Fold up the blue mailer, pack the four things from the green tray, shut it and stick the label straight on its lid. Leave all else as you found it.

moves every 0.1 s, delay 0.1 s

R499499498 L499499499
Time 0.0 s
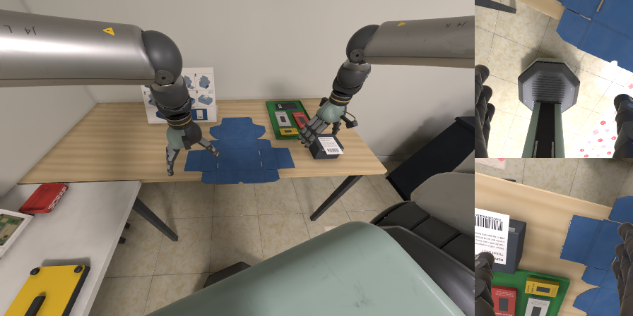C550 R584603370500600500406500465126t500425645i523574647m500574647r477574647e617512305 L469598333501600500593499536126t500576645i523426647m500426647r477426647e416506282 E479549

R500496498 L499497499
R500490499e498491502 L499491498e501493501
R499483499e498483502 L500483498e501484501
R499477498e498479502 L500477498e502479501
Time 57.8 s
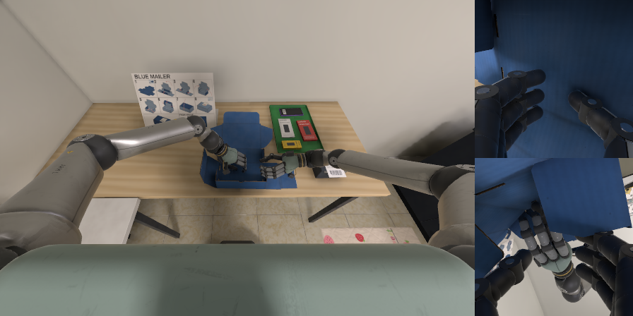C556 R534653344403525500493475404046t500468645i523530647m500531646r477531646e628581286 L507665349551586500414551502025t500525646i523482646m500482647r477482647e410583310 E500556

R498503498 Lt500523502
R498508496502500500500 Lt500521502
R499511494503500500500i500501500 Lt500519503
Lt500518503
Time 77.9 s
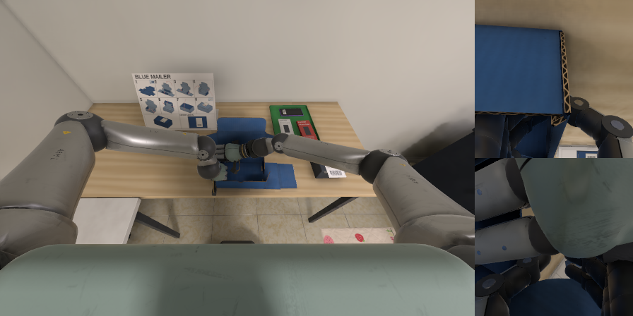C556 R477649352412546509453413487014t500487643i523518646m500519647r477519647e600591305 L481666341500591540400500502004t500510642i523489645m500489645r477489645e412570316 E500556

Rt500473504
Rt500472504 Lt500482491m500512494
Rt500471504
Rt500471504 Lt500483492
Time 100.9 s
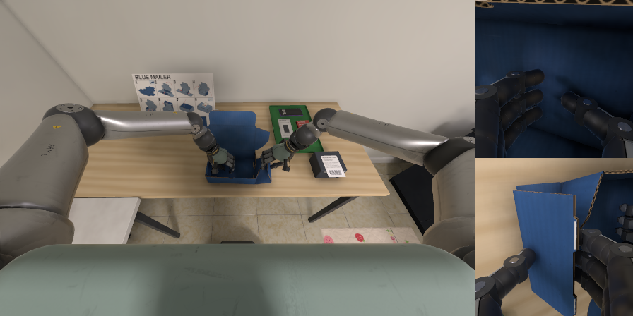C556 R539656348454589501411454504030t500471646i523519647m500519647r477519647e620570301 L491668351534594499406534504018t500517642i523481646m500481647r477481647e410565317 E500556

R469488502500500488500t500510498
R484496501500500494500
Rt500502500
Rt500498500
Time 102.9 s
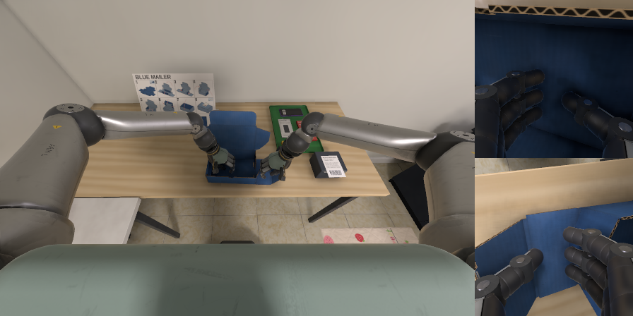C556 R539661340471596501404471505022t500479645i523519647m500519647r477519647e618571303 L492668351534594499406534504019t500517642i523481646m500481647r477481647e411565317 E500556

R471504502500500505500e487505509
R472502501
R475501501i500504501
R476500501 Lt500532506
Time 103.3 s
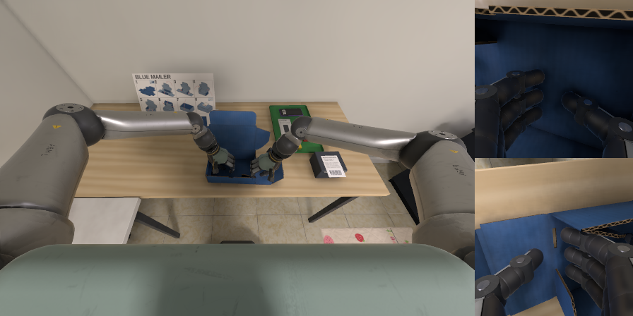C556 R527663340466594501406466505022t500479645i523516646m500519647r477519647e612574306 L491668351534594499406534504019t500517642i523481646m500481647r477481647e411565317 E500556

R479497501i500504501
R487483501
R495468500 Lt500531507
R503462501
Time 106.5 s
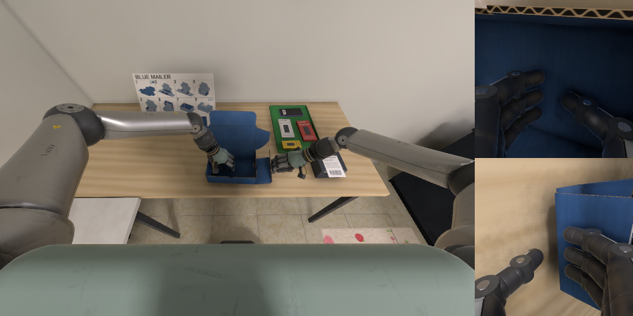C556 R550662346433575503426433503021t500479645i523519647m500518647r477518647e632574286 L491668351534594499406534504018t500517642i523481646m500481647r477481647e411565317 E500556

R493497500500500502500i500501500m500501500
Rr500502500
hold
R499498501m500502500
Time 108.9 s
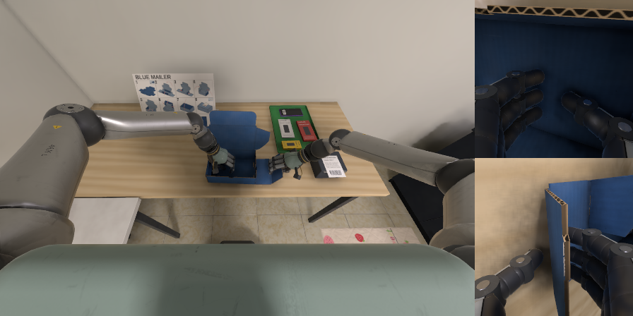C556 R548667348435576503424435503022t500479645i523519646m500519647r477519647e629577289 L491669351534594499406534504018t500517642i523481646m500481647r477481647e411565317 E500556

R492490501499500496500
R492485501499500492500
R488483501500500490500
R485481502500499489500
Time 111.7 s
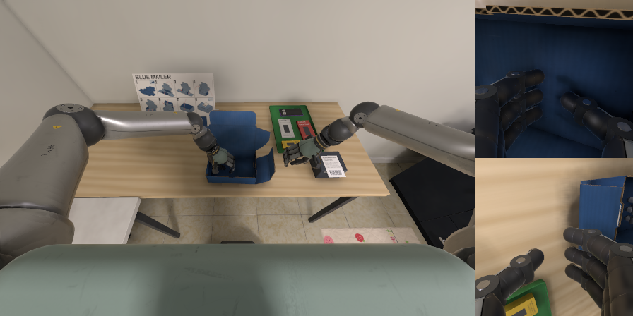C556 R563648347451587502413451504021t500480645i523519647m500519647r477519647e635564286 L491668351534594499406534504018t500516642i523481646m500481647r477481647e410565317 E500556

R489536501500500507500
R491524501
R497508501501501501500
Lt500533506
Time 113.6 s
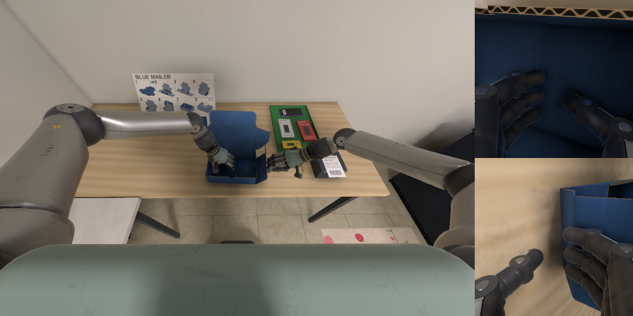C556 R544659346427569503431427503022t500479645i523519647m500519647r477518647e631576285 L491668351534594499406534504019t500517642i523481646m500481647r477481647e411565317 E500556

R474481501500500509500r500501500 Lt500531506
R474485502500500506500m500501500
R475491501500500502500 Lt500531507
R479499502500500495500e492499512
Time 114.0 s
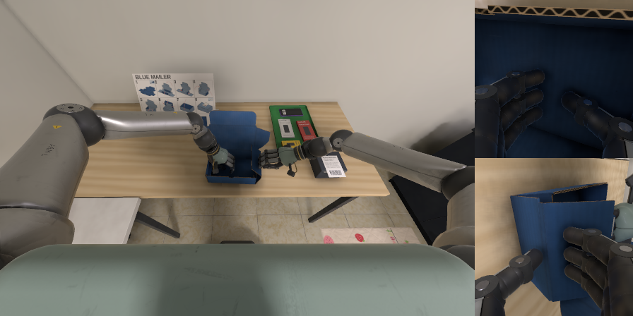C556 R533650346418558504442418503021t500479645i523519647m500518647r477519647e630579286 L491668351534594499406534504019t500517642i523481646m500481647r477481647e411565317 E500556

R483506502500500491500e489497517
R489508501500500489500 Lt500531507
R493508500499500489500t500500501
R493509500499500489500
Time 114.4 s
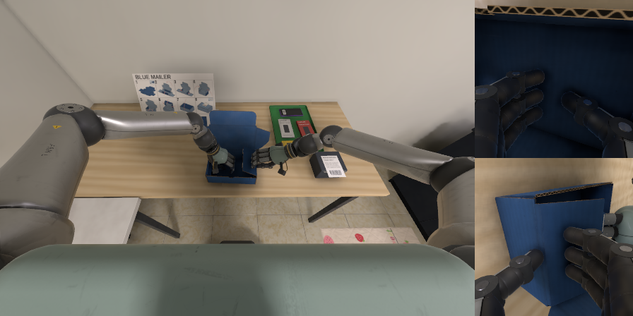C556 R526651346424564504436424503022t500480644i523519647m500519647r477519647e627577291 L491668351534594499406534504018t500517642i523481646m500481647r477481647e411565317 E500556

R493510500499500489500
R492511500499500486500m500499500 Lt500530507
R492513500499499483500t500498502
R492511500499499482500
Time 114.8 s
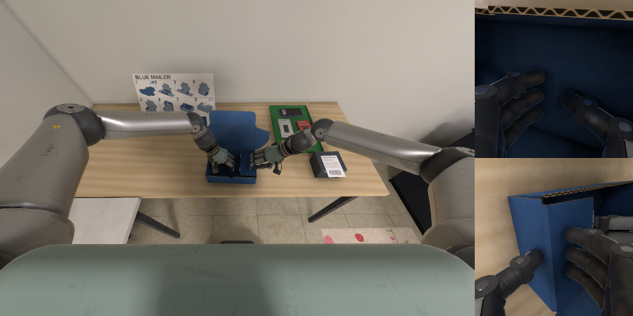C556 R525655346438579503421438504022t500480644i523520647m500520647r477519647e622576297 L491668351534594499406534504019t500517642i523481646m500481647r477481647e410565317 E500556

R493511501499500481500
R494510501499500481500r500499500
R495511500499500481500t500502500i500499500
R497511500499500481500
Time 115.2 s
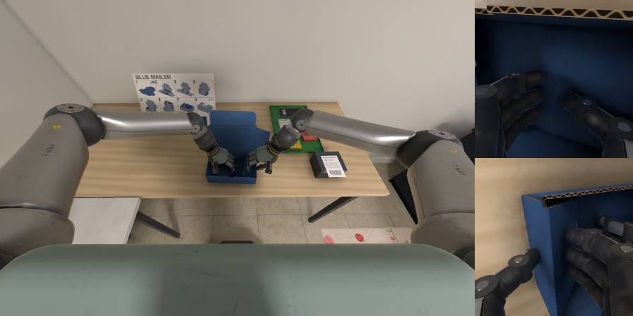C556 R524658346462592502408462504025t500477646i523519646m500519647r477519647e611573308 L491668351534594499406534504018t500517642i523481646m500481647r477481647e411565317 E500556

R498512500499500481500t500504499
R499515501499500482500e459490522
R500517501500500484500t500504499e461488519
R501511501500500490500t500504499m500499500e475493511
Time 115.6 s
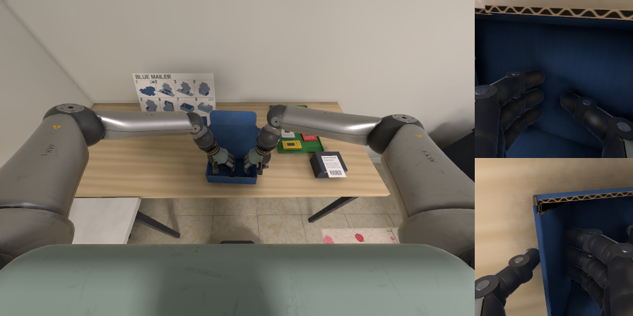C556 R523663346488599500401488505024t500477646i523519646m500519647r477519647e595570318 L492668351534594499406534504018t500516642i523481646m500481647r477481647e411565317 E500556

Rt500504499e492498503
R502503500 Lt500532507
Rt500504498i500498500m500498499
hold
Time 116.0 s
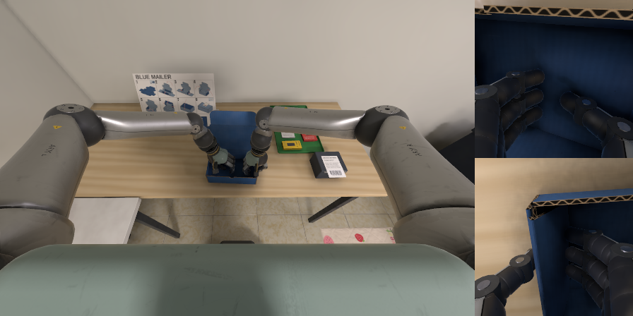C556 R524665346496600500400496505023t500478646i523520647m500520647r477519647e589568320 L492669351534594499406534505017t500516642i523481646m500481647r477481647e411565317 E500556

hold
R502503499506500497500t500505499r500498500
R503502499513500495500t500509497i500496499m500496499r500496499 Lt500533507
R504502499516500497500t500513496i500493498m500494499r500493498
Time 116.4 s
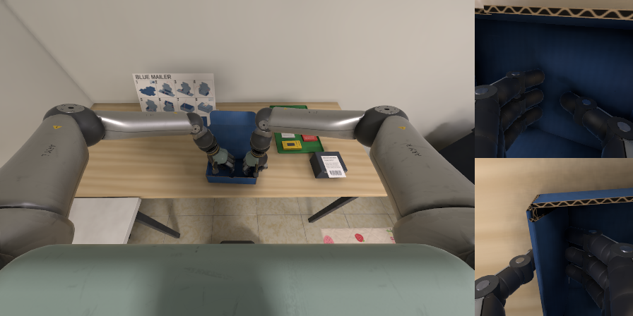C556 R524665346497600502400497505022t500479645i523520647m500519646r477519647e588568320 L492669351534594499406534504017t500516642i523481646m500481647r477481647e411565317 E500556

R504501499517500498500t500513495m500493498
R504501499516500499500i500492498m500493498
R504501499516500499500i500492498m500493498r500495498
R503501499513500499500t500509497i500491498
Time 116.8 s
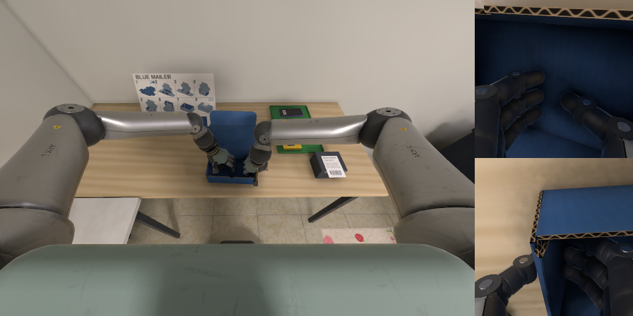C556 R525666346501597525400500504017t500483644i523519646m500518646r477516646e591570319 L492669351534594499406534504017t500516642i523481646m500481647r477481647e411565317 E500556

R503502500508500500500m500493498 Lt500534506
R503501500504500500500
R503501501
hold
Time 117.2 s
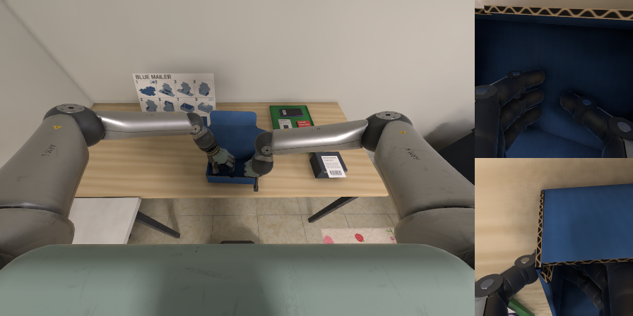C556 R525666346501592540400499504013t500485644i523518646m500516646r477514645e592571318 L492669351534594499406534505018t500516642i523481646m500481647r477481646e411565317 E500556

R502501501
Rt500510496i500491497m500492497r500495499 L498513498500500498500
Rt500519491i500486495m500488495r500491497 L501494498501501489500t500533507
Rt500522488i500484494m500486494r500489496 L503471497502501479500
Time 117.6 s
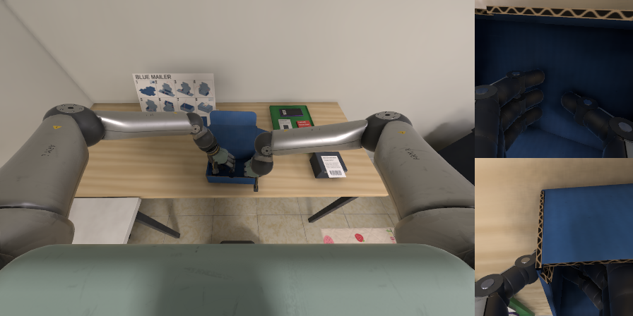C556 R525666345501591540400499504012t500486644i523517646m500516646r477514645e592571318 L492668351535594499407535505019t500518642i523481646m500481647r477481647e410566317 E500556

Rt500522488i500484494m500485494r500488495 L505455498503502473500t500524503e454497474
Rt500521489i500485495r500487495 L513448500504502471500t500496499
Rr500488496 L526458505504502471500t500479497
L539471511504503472500t500476496
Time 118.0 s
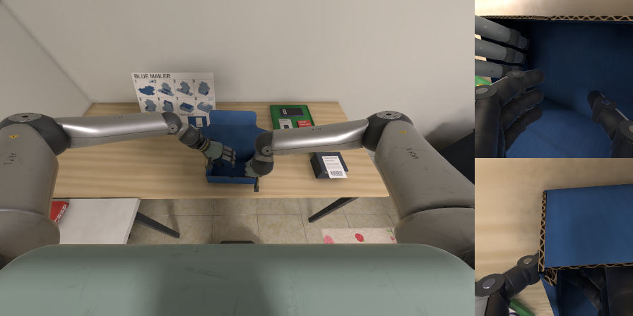C556 R526666344502592540400500504007t500489642i523514645m500513645r477512645e593571317 L496651349565576501424565509047t500545649i523481646m500481647r477481647e394565305 E500556

L546483514503502476500
L547491512502501482500t500490498
L541498505501501490500
L536502499501500496500e524512510
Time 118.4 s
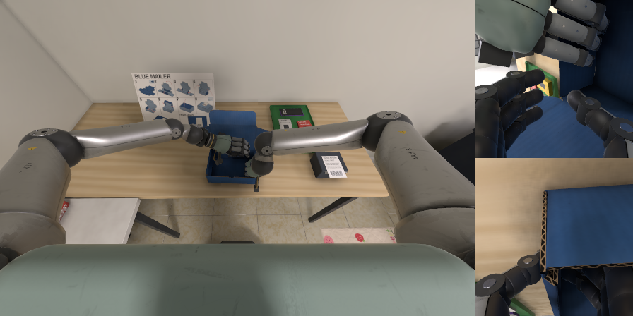C556 R526666345502592540400500504006t500489642i523514645m500513645r477512645e592571317 L514642355587549502451586514024t500523645i523481646m500481647r477481647e398575305 E500556

L533505497e524508510
L530507496
L518510498
L505513499
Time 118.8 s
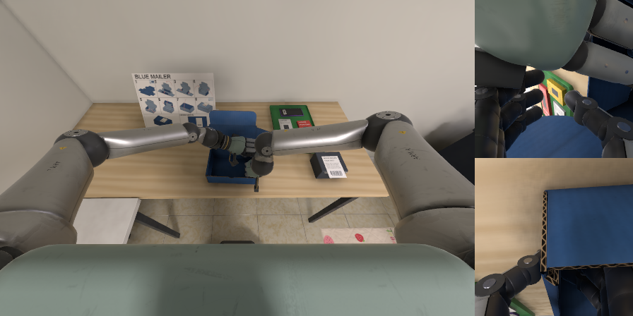C556 R526666344502592540400500504006t500489642i523514645m500513645r477512645e592571317 L529644355589546502454588514022t500521645i523481646m500481647r477481647e408580310 E500556

L498514499
L496516498t500502500
L498514498t500506501
Rt500520490i500487495m500487495r500488495 Lt500512503
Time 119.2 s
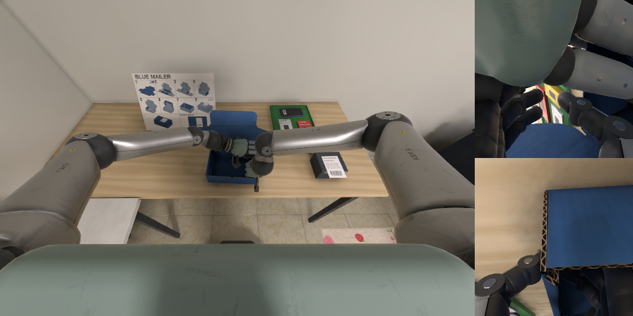C556 R526666345502591540400500504005t500489642i523512645m500512645r477511645e592571317 L530648356589546503454588515013t500511642i523481646m500481647r477481647e410582310 E500556

L499509497t500516505
Lt500519506
Lt500522506
Rt500515493i500491496m500491496r500492496 Lt500524507
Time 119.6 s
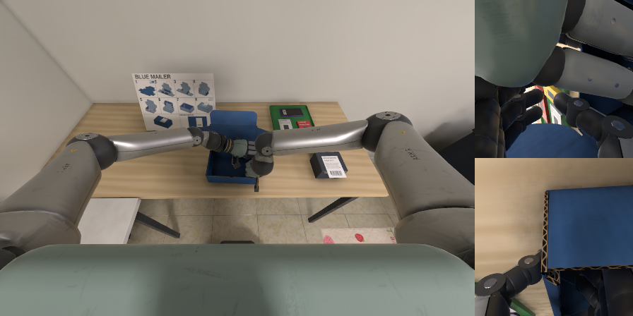C556 R526666345502592540400500504004t500489642i523511645m500511645r477510645e592571317 L530649356589546503454587515010t500509640i523481646m500481647r477481647e410583310 E500556

Rt500505498i500497499m500497499r500497499 Lt500526507
Rt500499500i500501500m500501500r500501500 L498511497t500528507
Lt500529506
Ri500501500m500501500r500501500 L498513498t500530506
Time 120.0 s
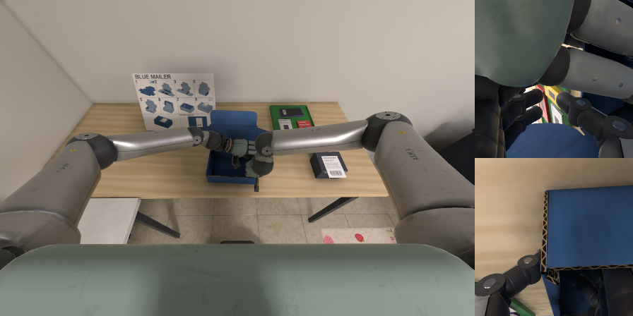C556 R526666345502591540400500504006t500488643i523512645m500512645r477511645e592571318 L530648356589546503454587516013t500512642i523481646m500481647r477481647e410582310 E500556

Rt500500499i500501500m500501500r500501500 L498513498t500531505
Lt500531504
Rt500501499m500501500r500501500 L497513498t500531504
Rt500502499 Lt500531504
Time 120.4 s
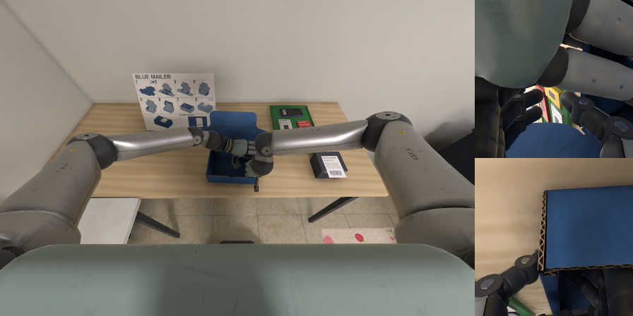C556 R526666345502591540400500504009t500486643i523513645m500513645r477512645e592571318 L530648356589546503454587516018t500516644i523481646m500481647r477481647e410582311 E500556

L496515498t500532504
L496516498
Rt500503499 L496517499t500533504
L495517499t500534503
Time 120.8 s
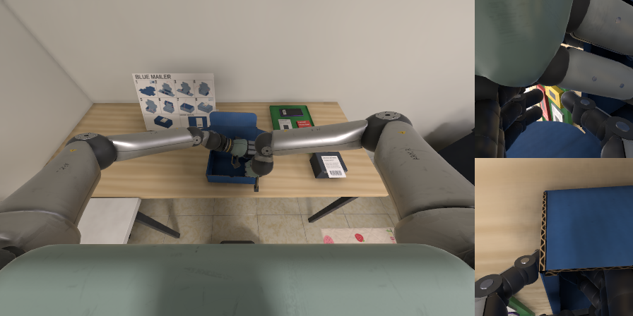C556 R526666345502591540400500504009t500486643i523513645m500513645r477513645e592571318 L530648356589546503454588516018t500517644i523481646m500481647r477481647e410583311 E500556

L495518499t500535503
L494519499t500536503
hold
Lt500538503
hold
Rt500503499 Lt500539503
hold
Lt500540503
Rt500500499i500503500m500503500r500503500 L494513499
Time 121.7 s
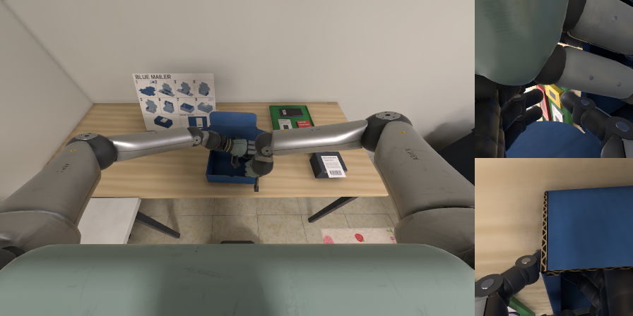C556 R526666346502591540400500504008t500487643i523513645m500513645r477513645e592571318 L529648356589546503455588516018t500516643i523481646m500481647r477481647e410583311 E500556

Rt500493500i500508500m500508500r500508500 L492504499
R499492497t500485501i500512501m500512501r500512501e498492503 L490496499t500539503
R499479491t500481502i500514501m500514501r500514501e495477507 L488491499t500534502
R499469486t500482502i500514501m500514501r500514501e491465509 L480488499499500503500t500527501
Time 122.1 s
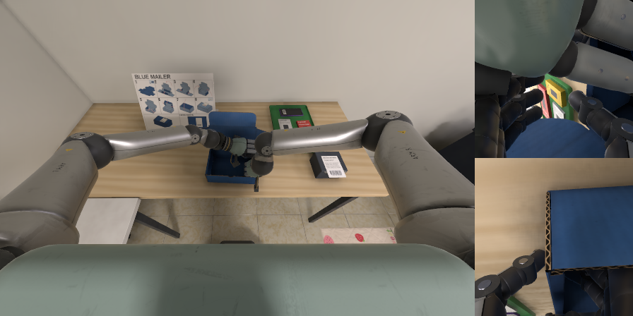C556 R525665344502592540400500504019t500482643i523520645m500519646r477519645e591570318 L528645356589546502454588515030t500528646i523481646m500481647r477481647e408581310 E500556

R500467484t500485502i500513501m500514501r500514501e490459509 L468487500498499506500t500517500
R503467484t500486501i500513500m500514500r500513500e493461506 L459487501498499509500t500507500e478474496
R506467486499500499500t500487500i500513500m500513499r500514499e501470501 L457487501498500510500t500497500e479471496
R521471493498497499500t500487500i500512500m500513499r500514499e524478492 L458487501498500511500t500490500e481473494
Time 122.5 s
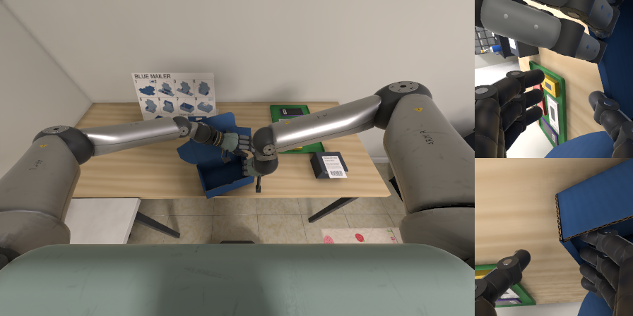C556 R526651338501591541400500504056t500464645i523535647m500538647r477537647e589553321 L517640356585553502447584513050t500548648i523481646m500481647r477481647e400573307 E500556

R543479504496492498500t500488500i500511500m500511500e555484477 L459488501498499511500t500478498e483475494
R559484511495488497500m500506500r500505500e571488463 L460488499498499511500t500477497e484475493
R564485513494487497500e570490455 L460489495498500511500t500481497e484477491
R564486513494488498500e562493451 L460489490498500510500e483479488
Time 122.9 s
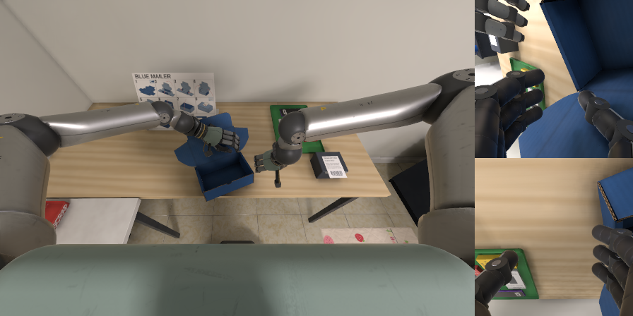C556 R542641339500593536400503493082t500451645i523549647m500550647r477550646e609545312 L498635356575566502435575510034t500532647i523481646m500481647r477481647e391562304 E500556

R564489511495488498500e553497449 L459491486498500510500t500494499
R567494508495487497500e544501450 L459491484498500510500
R570500505494486496500e535503453 L460491484498499510500
R572503504494486497500e525504460 L461492484498499511500
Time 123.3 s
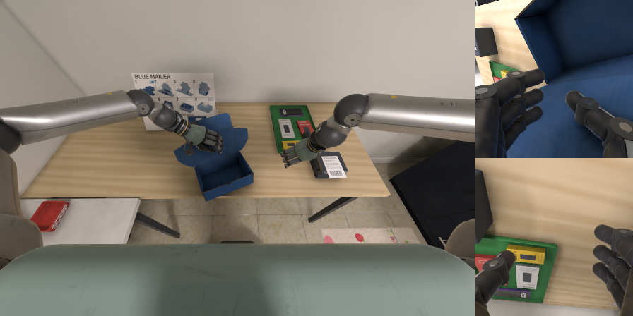C556 R566636343497596529403504476084t500449645i523550647m500550646r477551646e633543289 L482632352566575501425566508023t500522645i523481646m500481647r477481647e382553298 E500556

R573504503494486497500e520504464 L461492484498500511500
R574505503494486496500 L461491485498500510500
R573505502494486496500 L460492483498500510500
R572504502494486497500 L469493487498500508500
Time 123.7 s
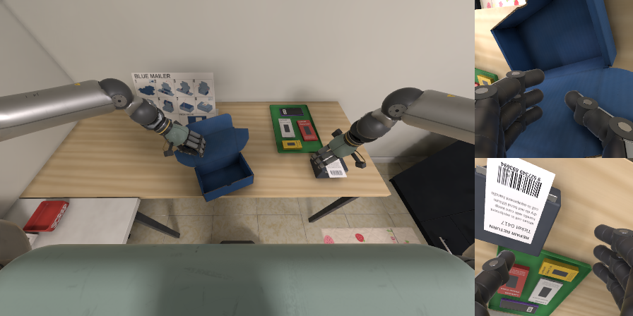C556 R598637345495598520410504456084t500448645i523550647m500550646r477551646e642544273 L464628345554584499416554506022t500521645i523481646m500481647r477481647e376547290 E500556

R573505502494485496500 L485497494
R572505502494486496500e496497509
R572505503494486496500e492495518
R569504503495486496500e490497522 L500500499
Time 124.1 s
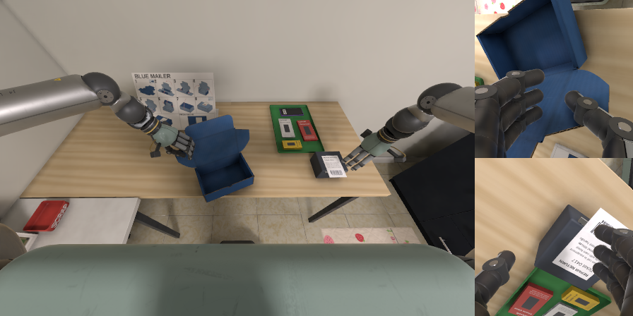C556 R634640346496600508424502436084t500448645i523550647m500550646r477551646e643545271 L454626342546589498411546504022t500521645i523481646m500481647r477481647e373545287 E500556

R565504501495487497500e486501529
R555502502496489497500e482503533
R530500501498494497500
R508499500499498498500
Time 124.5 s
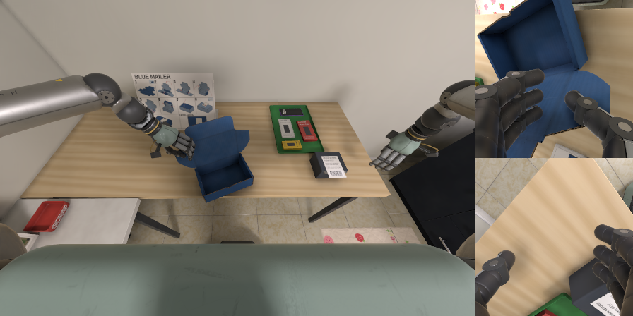C556 R662643347498600501437499422084t500448645i523550647m500550646r477551646e638545282 L454627341546589498411546504022t500521645i523481646m500481647r477481647e373545287 E500556

R499499499
hold
hold
hold
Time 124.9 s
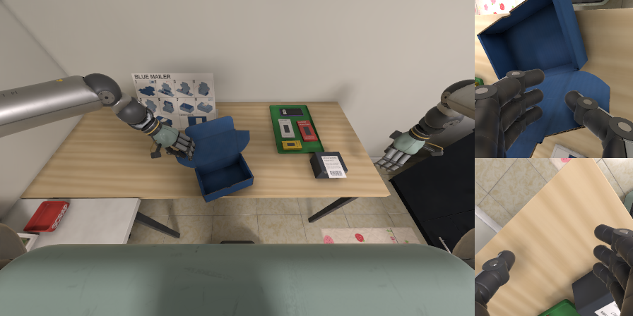C556 R665643347499600500439499421084t500448645i523550647m500550646r477551646e637546283 L454627341546589497411546504022t500521645i523481646m500481647r477481647e373545287 E500556

hold
R499498498
hold
R499498498
hold
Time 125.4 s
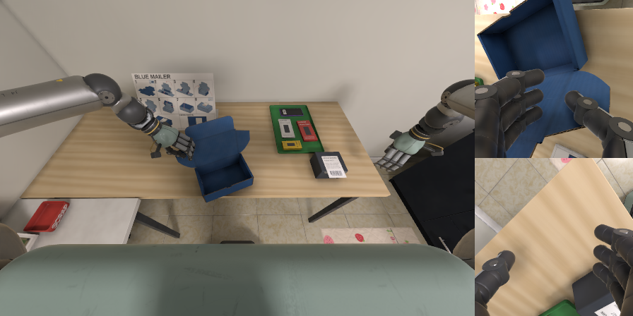C556 R665643347500600500438500421084t500448645i523550647m500550646r477551646e637546283 L454627341546589497411546504022t500521645i523481646m500481647r477481647e373545287 E500556

hold
L504499487501495506500t500502500i500497500m500497500r500497500
L510499475502489511500t500506500i500494500m500494500r500494500
L512501471503488513500
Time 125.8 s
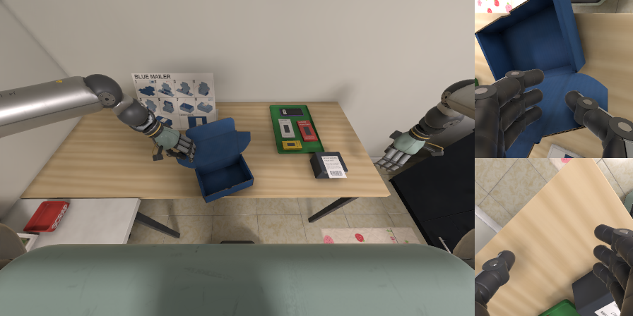C556 R665643347500600500438500421084t500448645i523550647m500550646r477551646e637545283 L455627338540591500409540500024t500522645i523480646m500480647r477480647e374545286 E500556

L512505473503488514500
L511511478503488514500e521493525
L510517484502488513500
R499499499 L509522487502488513500
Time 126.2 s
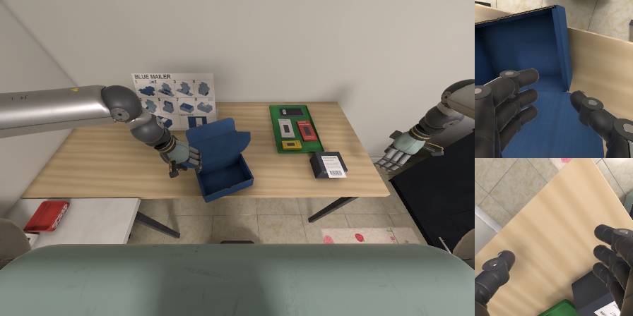C556 R665643347500600500438500421084t500448645i523550647m500550646r477551646e637546284 L460630329523597509404524486034t500526645i523476646m500475647r477475647e378542293 E500556

L508526488503488513500
L509526489503488513500e550497539
L508524489503489512500e555489536
L504515494502493508500e538492522
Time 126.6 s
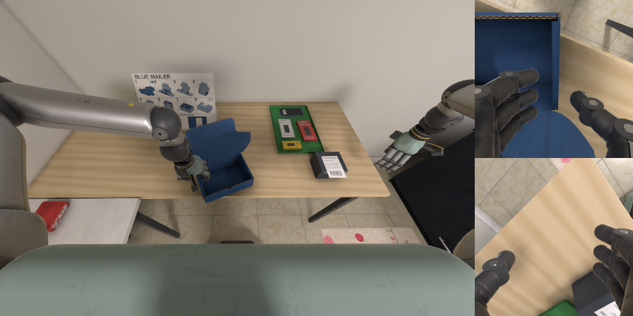C556 R665643347500600500438500421084t500448645i523550647m500550646r477551646e637546283 L464642323499599515406504467034t500527645i523475646m500475647r477475647e395543308 E500556

hold
hold
L497499498
hold
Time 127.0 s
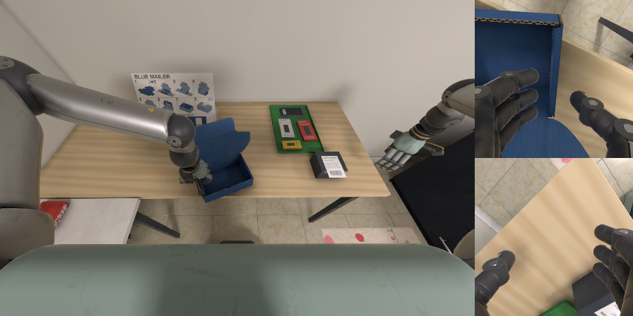C556 R665642347500600500439500421084t500448645i523550647m500550646r477551646e637545283 L464644322494599516407500463034t500527645i523475646m500475647r477475647e404540313 E500556

hold
L501500499
hold
hold
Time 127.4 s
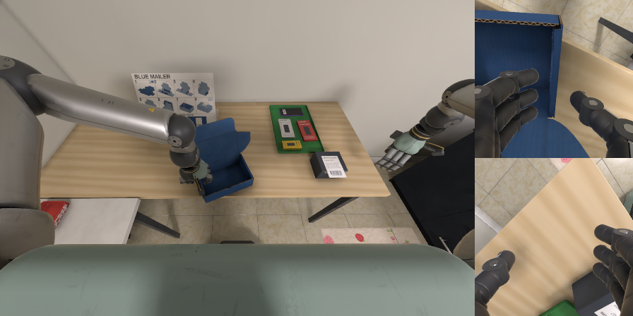C556 R665643347500600500438500421084t500448645i523550647m500550646r477551646e637545283 L465645322494599516407500463034t500527645i523475646m500475647r477475647e404540314 E500556

hold
L499511498t500496500i500503500m500504500r500503500
L499523498500499500500t500495500i500504500m500505500r500505500
L500526498t500495500i500504500m500505500
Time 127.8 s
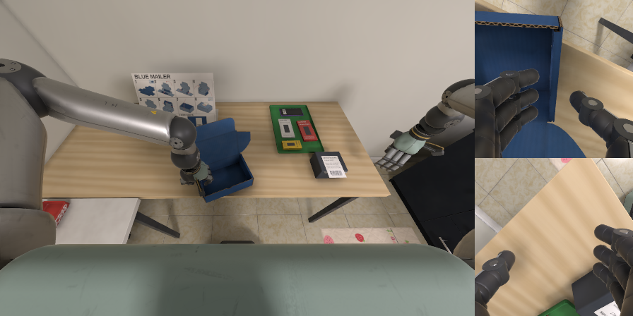C556 R665642347500600500438500421084t500448645i523550647m500550646r477551646e637545283 L465648322493599516407500463031t500526645i523476646m500477647r477476647e405542314 E500556

L500526498t500495500i500504500m500505500r500505500
L499526498t500495500i500504500m500505500r500505500
L500524498t500495500i500504500m500505500r500505500e505514503
L500514498t500495500i500504500m500505500r500505500e504506503
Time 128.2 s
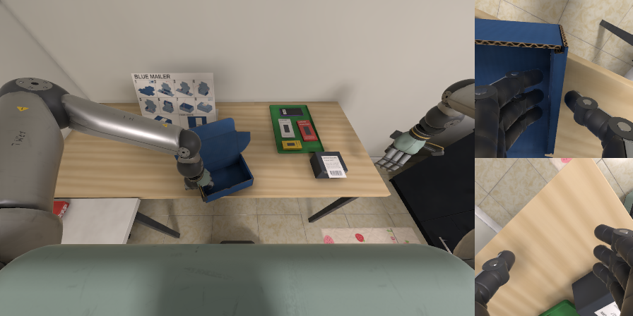C556 R665643347500600500438500421084t500448645i523550647m500550646r477551646e637545283 L465660321493599515408500462020t500520645i523481646m500483647r477482647e406551315 E500556

Lt500495500i500504500m500505500r500505500e500503501
Lt500495500i500504500m500505500r500505500
Lt500495500i500504500m500505500r500505500
Lt500495500i500504500m500505500r500505500
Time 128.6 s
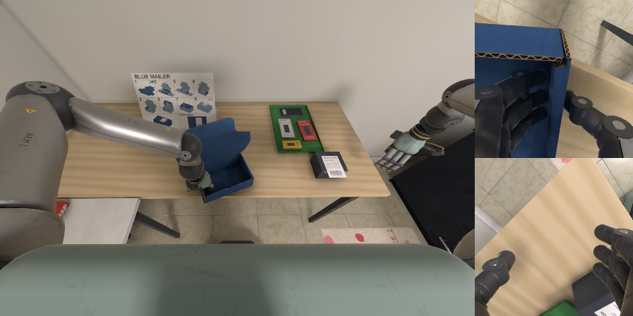C556 R665642347500600500438500421084t500448645i523550647m500550646r477551646e637545283 L465662321493599516408500462009t500515645i523486646m500488647r477488647e407552316 E500556

L499499500t500499500i500504500m500501500r500505500
L500499503500501500500t500500499i500504500r500500499
L501500506500502500500t500500499i500505500
L502500511500504500500i500505500r500499499
